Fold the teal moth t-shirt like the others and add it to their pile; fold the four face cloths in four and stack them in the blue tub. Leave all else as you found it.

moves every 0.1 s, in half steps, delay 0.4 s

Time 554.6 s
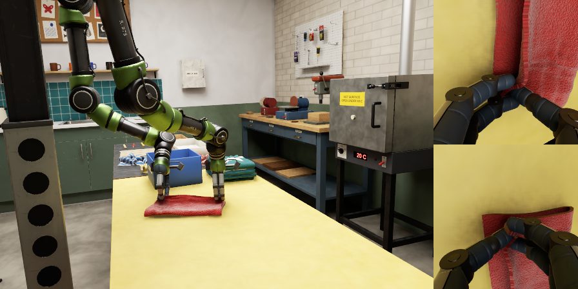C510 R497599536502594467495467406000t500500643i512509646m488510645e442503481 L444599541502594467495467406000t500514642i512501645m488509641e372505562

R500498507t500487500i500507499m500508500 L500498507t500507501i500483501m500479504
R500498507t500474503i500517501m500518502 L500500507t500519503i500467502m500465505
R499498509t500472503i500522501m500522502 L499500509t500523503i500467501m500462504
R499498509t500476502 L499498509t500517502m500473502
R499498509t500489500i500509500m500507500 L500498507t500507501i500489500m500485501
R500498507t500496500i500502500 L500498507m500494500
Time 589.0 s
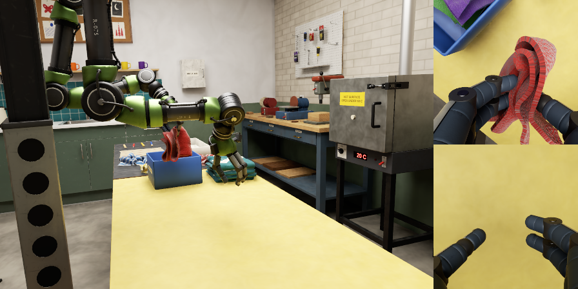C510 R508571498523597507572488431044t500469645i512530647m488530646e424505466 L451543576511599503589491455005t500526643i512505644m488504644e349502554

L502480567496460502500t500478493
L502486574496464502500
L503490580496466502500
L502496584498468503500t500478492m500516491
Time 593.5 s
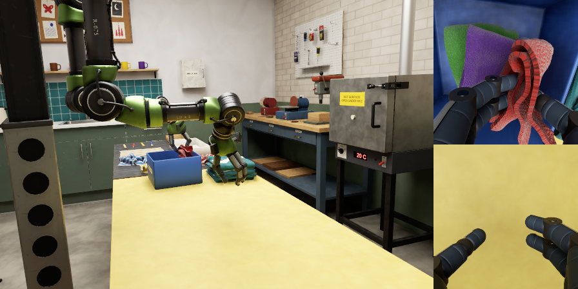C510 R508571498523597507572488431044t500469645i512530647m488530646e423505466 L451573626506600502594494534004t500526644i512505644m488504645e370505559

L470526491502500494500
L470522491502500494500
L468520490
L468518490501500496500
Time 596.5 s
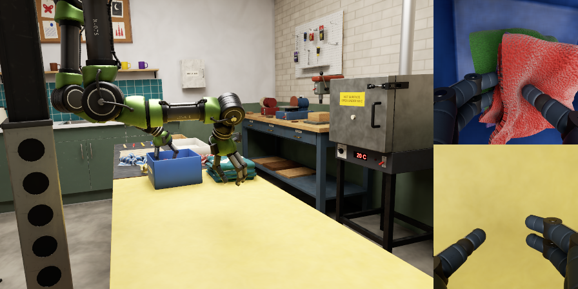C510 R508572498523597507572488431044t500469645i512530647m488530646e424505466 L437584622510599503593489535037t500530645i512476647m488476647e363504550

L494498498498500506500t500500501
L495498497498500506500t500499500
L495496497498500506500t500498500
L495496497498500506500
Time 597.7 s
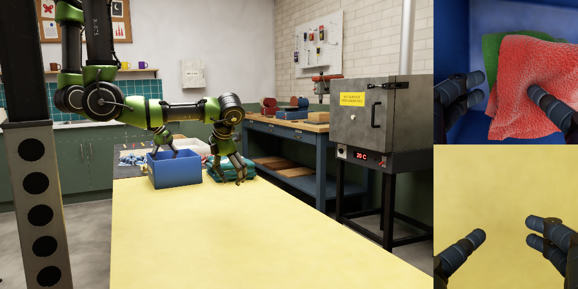C510 R508572498523597507572488431044t500469645i512530647m488530646e424505466 L435583622500600500594500535047t500533645i512469646m488469647e364504552

hold
R497500505t500501500i500499500 L498480499
R495500514500498500500m500499500 L500460500
R493500524 L503432499
R491500530501498503500 L506414499500502500500t500501500
R491502535501498503500 L511406498501514498500
R489502536 L515408496502528497500
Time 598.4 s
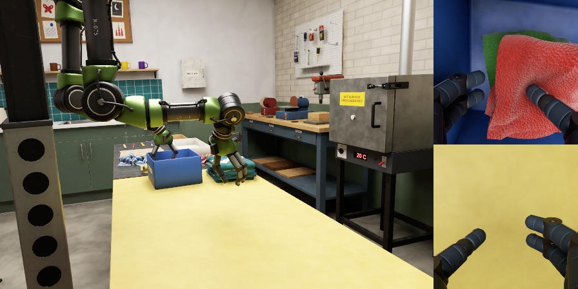C510 R508572498523597507572488431044t500469645i512530647m488530646e424505466 L435583621500600500594500535046t500532645i512469646m488469647e364504552

R489502536499496502500 L521418490501538496500
R489500536 L526428484502542494500
R489500536 L527448475501542496500
R489502536501498503500 L527466468502542497500
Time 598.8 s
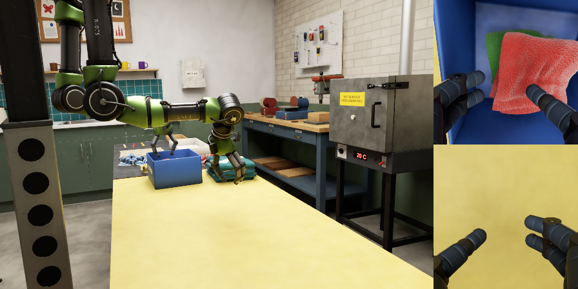C510 R507572503522597507573488432043t500470645i512529647m488529646e424505466 L436570621500600500594500533046t500532645i512469646m488469647e363504550

R488502535501496503500 L527482461502542497500
R488502535 L529490454502542497500
R489502536 L531492451502542497500
R489500536501498503500 L531492448501542498500
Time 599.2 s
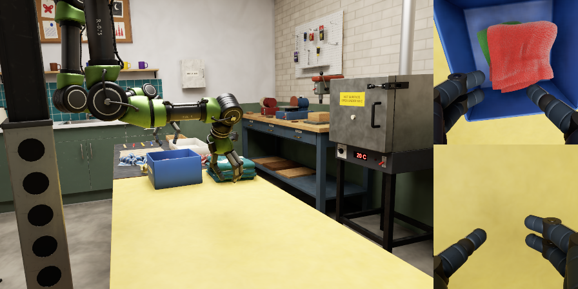C510 R505572510521598506574488433043t500470645i512529647m488529646e426505466 L440557619503600501599497510047t500532645i512469646m488469647e364504552

R491500538 L530496443501542498500
R489502536501496503500 L528500434501542498500
R489502536 L523506421502538497500
R488502535 L520510412502532497500
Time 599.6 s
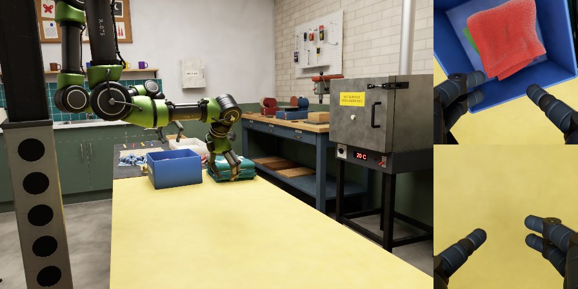C510 R503573517520598507575489435043t500470645i512529647m488529646e428505466 L446555611505600502598495482047t500532645i512469646m488469647e364504553

R489500536499498502500 L515512404502528497500
R489502536501496503500 L513514400501524498500
R489502536 L512516399501522498500
R489502536501496503500 L512520399501522498500
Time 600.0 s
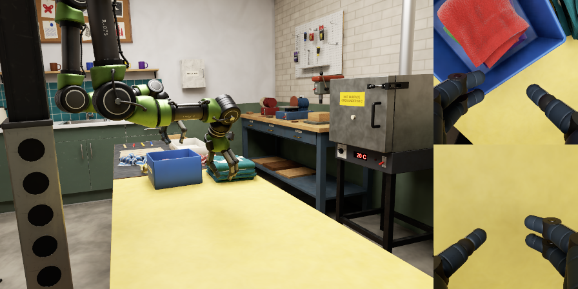C510 R502573522518598507576490436043t500470645i512529647m488529646e430505467 L450555602506600502592495462047t500532645i512469646m488469647e363504554

R489500536 L512520401502522497500
R489500536499498502500 L511520400501522498500
R489502536501498503500 L511520400501522498500
R489502536501498503500 L511522400501522498500
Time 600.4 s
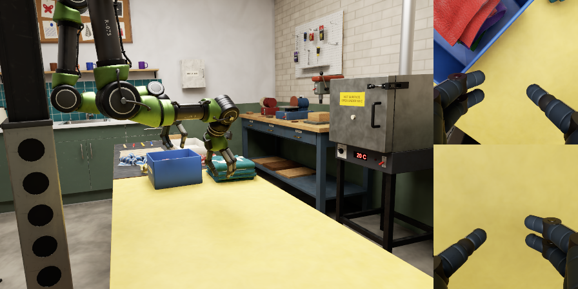C510 R500574529517598507578491437043t500470645i512529647m488529646e432505469 L454558583507600503584495447047t500532645i512469646m488469647e355503555

R489502536501496503500 L511524400502520497500
R489500536 L509528402502516497500
R489502536 L509530402502512497500
R489500536499498502500 L508534404501510498500
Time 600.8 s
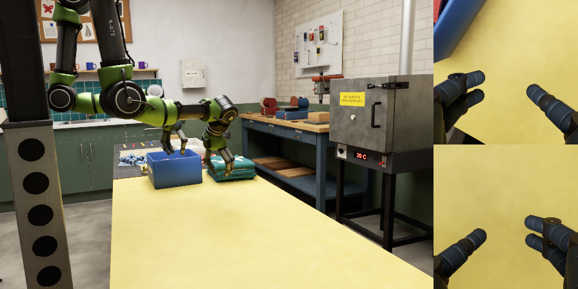C510 R499574535516599507578492438043t500470645i512529647m488529646e434505471 L456561568508600504578496437047t500532645i512469646m488469647e353503558

R489500536 L508534404503510499500
R488502535501496503500 L507534405503512499500
R489502534 L508532411504510498500
R492500529 L506528421502510497500
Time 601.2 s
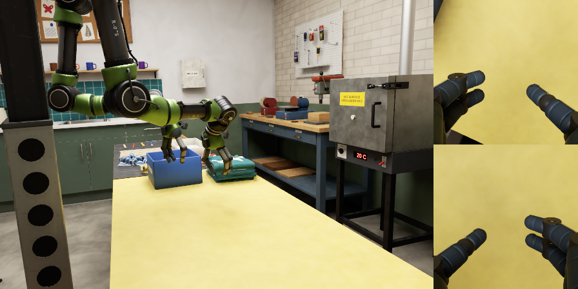C510 R497575541514599507579493440043t500470645i512529647m488529646e437505473 L458566552510599505571496430047t500532645i512469646m488469647e353503563

R494500523499498502500 L504522437
R494500515 L502516455501506498500
R496500509 L500510471
L499504487500502500500
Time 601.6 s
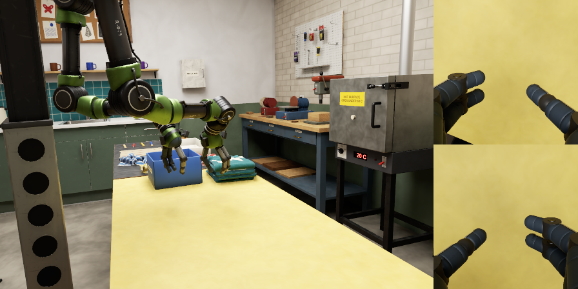C510 R496575548513599507581493441043t500470645i512529647m488529646e439504477 L459572536511599506566498425047t500532645i512469646m488469647e359504566

L498500496
hold
hold
B499498499
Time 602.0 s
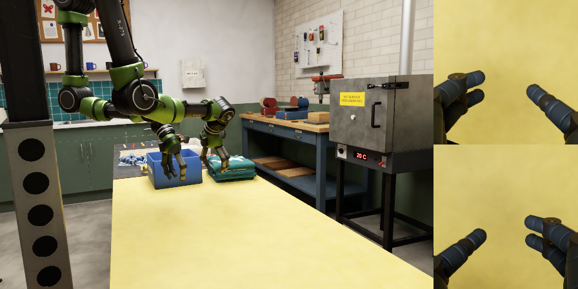C510 R495575551512599506581494442043t500470645i512529647m488529646e441504479 L460575527512599507564498423047t500532645i512469646m488469647e363505566

B496493498
B492486496
B487478493
B482470491
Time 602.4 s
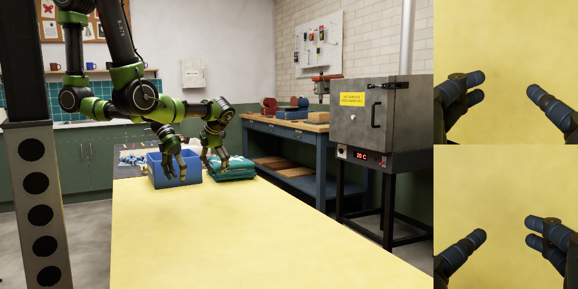C510 R495575551512599506581494442043t500470645i512529647m488529646e441504479 L460575526512599507564498423047t500532645i512469646m488469647e363505566

B478463489
B475458487
B471453485
B468448484
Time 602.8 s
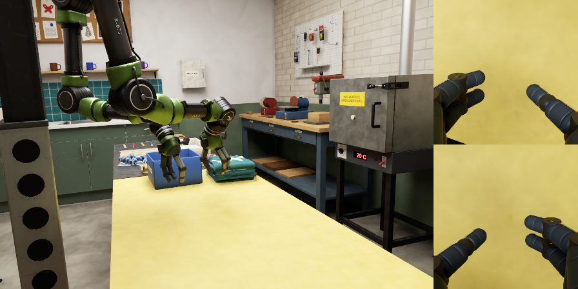C510 R495576542512599506580493441043t500470645i512529647m488529646e440504472 L460575518512599506562497422047t500532645i512469646m488469647e363505560

L498500499 B466444483
B465442481
B464440481
B463439481
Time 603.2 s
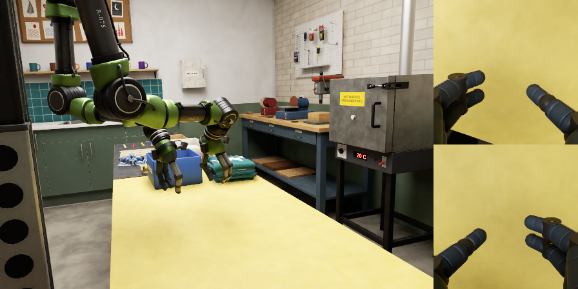C510 R496575511513599505577494437043t500470645i512529647m488529646e438504442 L460575489512599506559498419047t500532645i512469646m488469647e365505534

B463439481
B463440481
B465442482
B467445483
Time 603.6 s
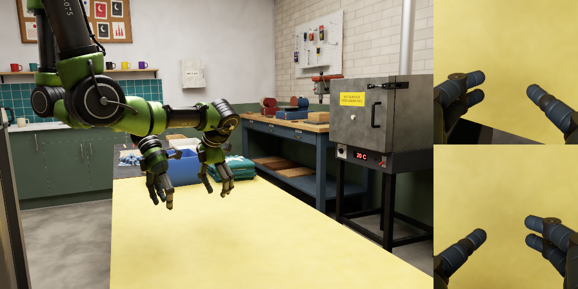C510 R496575480513599505574494433043t500470645i512529647m488529646e435504418 L459575459513599506555498416047t500532645i512469646m488469647e366505513

B470449484
B472454485
B476460487
B479466489
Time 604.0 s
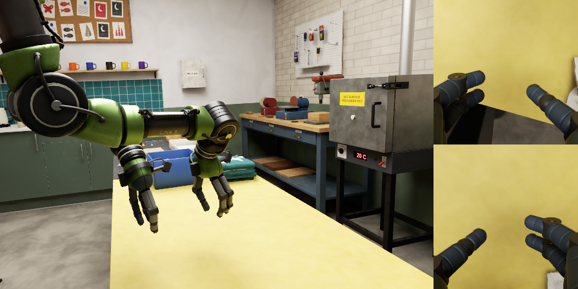C510 R493575440513599504570494429043t500470645i512529647m488529646e427504378 L454575421513599505549498413047t500532645i512469646m488469647e365505477

B484472492
B488479494
R498500504500500500500 B493487496
hold
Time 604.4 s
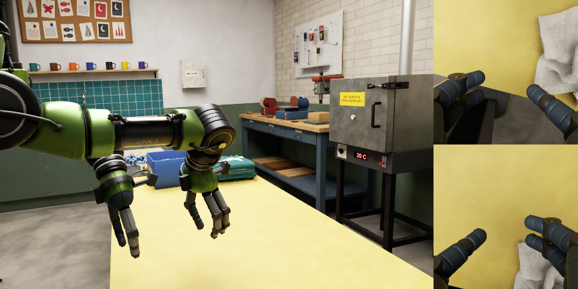C510 R490575417513599504567494426043t500470645i512529647m488529646e423504360 L451575400513599505546498411047t500532645i512469646m488469647e364505461

hold
hold
R496508499499500502500 L501508498t500497500i500502500m500502500 B500500500
R491518490499500504500 L502520490t500491498i500507499m500507499
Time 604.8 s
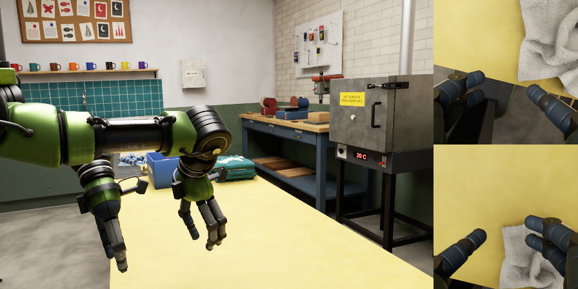C510 R488575406513599504566494425043t500470645i512529647m488529646e420504348 L449575389513599505545498411047t500532645i512469646m488469647e363505450

R485532483498498506500 L503532482500498500500t500496500i500503500m500503500
R484542481497498507500 L506542479499498502500t500490497i500508498m500509498
R484548481496498509500 L508548480t500504501i500498501m500498501
R484550481496498511500 L509552482499498502500t500504501
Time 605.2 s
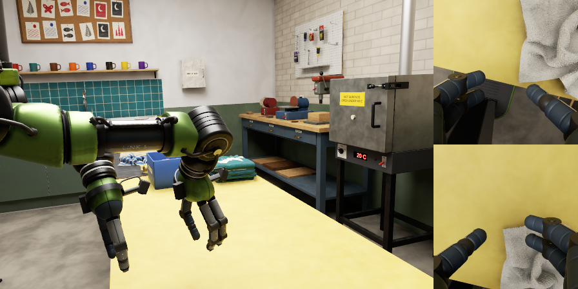C510 R489576407513599503566494425043t500470645i512529647m488529646e420504348 L450576391513599504545498411045t500531645i512470646m488469647e363505450

R483552483494498510500 L509552482497498501500i500496501m500496501
R483550483494498509500 L507552481497496501500
R481550482496498509500 L506552479
R480550479496498509500 L506550479499498502500
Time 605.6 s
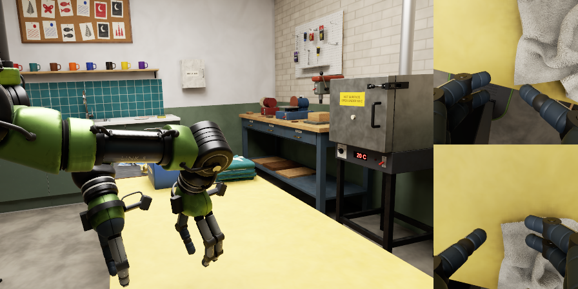C510 R486583403508600502567496426043t500470645i512529647m488529646e421503348 L451583387512599504546498411034t500526644i512474646m488474646e367505448

R483546483496498509500 L507546481499498502500
R487540484497498507500 L506542485
R489532489497498507500 L505534487
R490524492 L501524492
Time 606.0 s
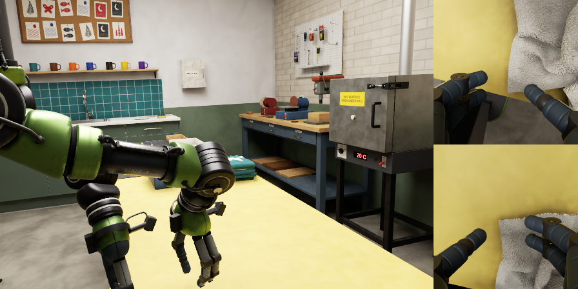C510 R483594400501600499569498427043t500470645i512529647m488529646e425503350 L453593383511599503547498412041t500530646i512471647m488471647e373505444

R493516495 L502514494
R494510498 L499510497
R496508499 L498508499
R498508499 L498508499
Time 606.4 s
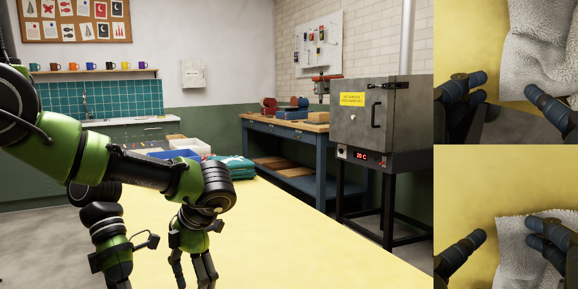C510 R481599398497600497569500428043t500470645i512529647m488529646e428502351 L454599381510599503548498412041t500530646i512471647m488471647e377505441

R498508499 L498508499
R498508499 L498508499
L498506499
R497506501 L497506501
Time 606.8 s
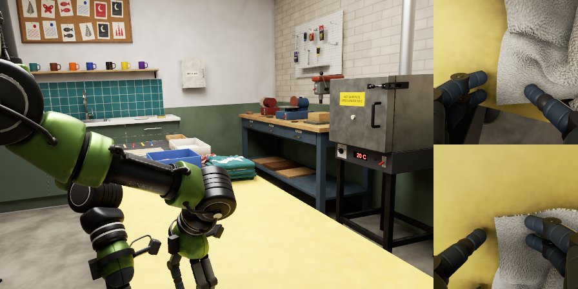C510 R480602397497600497569500428043t500470645i512529647m488529646e429501352 L454601381510599503548498412041t500530646i512471647m488471647e379505440

Lt500501500
L497506501
Ri500500501
Lm500500501
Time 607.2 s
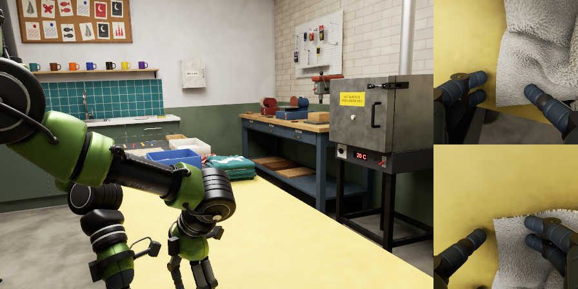C510 R481602397497600496569499428042t500470645i512529646m488529646e430501352 L454602381510599503548498412041t500529645i512471647m488471646e380505439

hold
R498506499 Lt500502500
hold
Rm500499501
Rt500505500i500496501m500496500 Lt500496500i500505500m500504500
Rm500495500
Rt500505500m500495500 Li500505500
Rt500505500i500496500m500495500 Lt500496500i500505500
Rt500505500i500496500m500495500 Lt500496500i500505500
Rt500505500m500495500 Lt500496500i500505500m500499500
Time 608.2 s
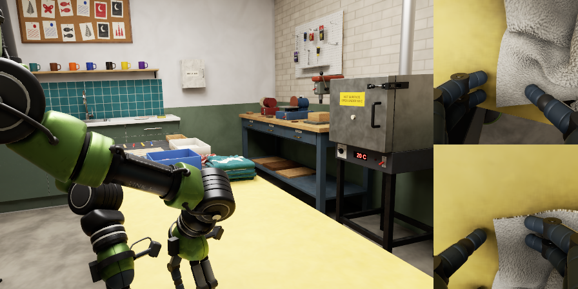C510 R481602397497600496569499428040t500472645i512528646m488528647e430501352 L454602381510599503548498412040t500529645i512473647m488471646e380505439

Rt500505500i500496501m500495500 Lt500496500i500505500
Rt500505500m500495500 Lt500496500i500505500
Rt500505500i500497501m500495500 Lt500496500i500505500m500499501
Rt500505500i500496501m500495500 Lt500496500i500505500m500499501
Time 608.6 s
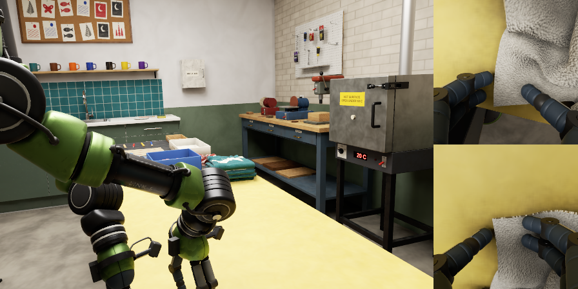C510 R481602397498600496569499428031t500477645i512526646m488524646e430501352 L454602381510599503548498412034t500525645i512478647m488471646e380505439

Rt500505500m500495500 Lt500496500i500505500
Rt500505500i500496500m500495500 Lt500496501i500505500
Rt500505500i500495500m500495500 Lt500496501i500505500
Rt500505500m500494500 L497506503t500496500i500505500
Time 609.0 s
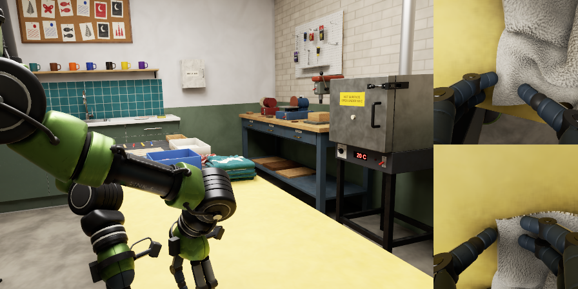C510 R481602397498600496569499428023t500482646i512524646m488520647e430501352 L454602380510599503548498412028t500522645i512484647m488470646e380505439

Rt500505500m500495500 Lt500494500i500505500
Rt500505500i500496501m500495500 Lt500494500i500505500
Rt500506500m500494500 Lt500495500i500506500
Rt500506500i500496501m500499500 Lt500494500i500506500
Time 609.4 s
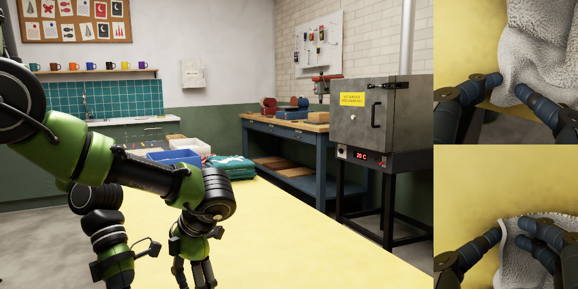C510 R481602397498600496569499428013t500489646i512521646m488516647e430501352 L454602380510599503548498412021t500518646i512490647m488469646e380505439

Rt500503499i500499500m500498499 Lt500500499i500507499
Rt500512494i500491497m500489496 Lt500489495i500509495m500508498
Rt500521487i500484494m500481492 Lt500479489i500517491m500516496
Rt500527483i500478491m500476489 Lt500472485i500521487m500522494
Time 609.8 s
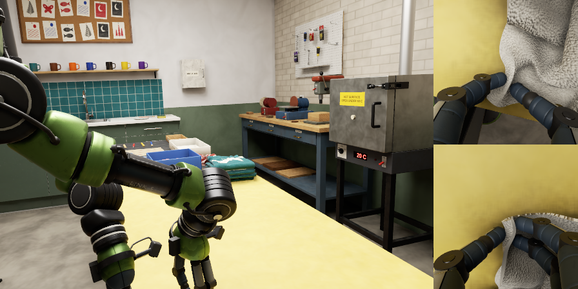C510 R481602397497600496569499428007t500492646i512518646m488514647e430501352 L454602380510599503548497412015t500513646i512493647m488469646e380505439

Rt500523486i500482493m500478490 Lt500475486
Lt500477487i500522488
Li500524488m500505499
Lm500504499
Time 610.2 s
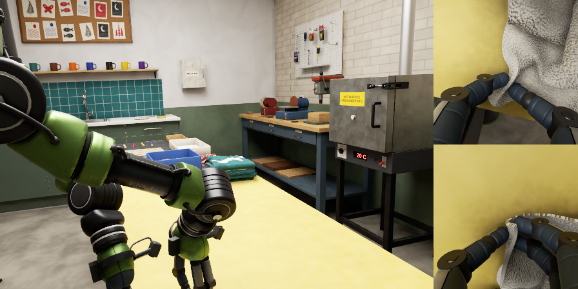C510 R481602398497600497569499428000t500498644i512514645m488512646e430501353 L454603381510599503548497412005t500509644i512495647m488479644e380505439

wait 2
R494502498 L495500502
R494498498 L495496502
R494494498 L496492500
R496490499 L497488501t500478487
R499482502500502500500 L497478503t500482491i500520491m500500501
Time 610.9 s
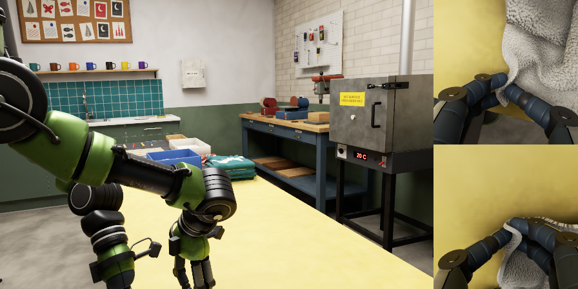C510 R481602398497600497569500428000t500499643i512513645m488511646e430501352 L454603381510599503548497412000t500507643i512494647m488488642e380505439

R504470506501506498500 L496468505500502500500t500488495i500516494m500495502
R509456510501512496500 L496454509500506500500t500490496i500514495m500494502
R512442513502514494500 L495444513500508500500
R514436514502516494500 L493436517500510500500i500515494
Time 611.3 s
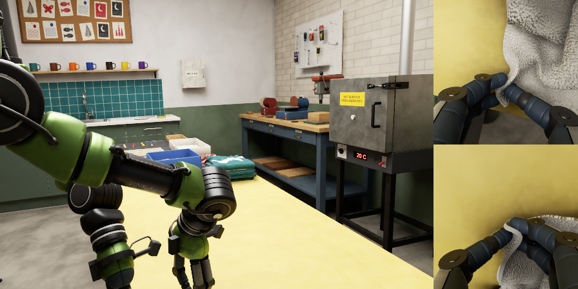C510 R481601397497600497569500428000t500499643i512512645m488511646e429501352 L454601381510599503548498412000t500507643i512494647m488488642e378505440

R514434514500516494500 L490434520502510501500
R513434512501522492500 L488434523503514499500
R511434511504526491500 L487436527503518499500m500501500
R509436510504530491500 L484436530503520497500
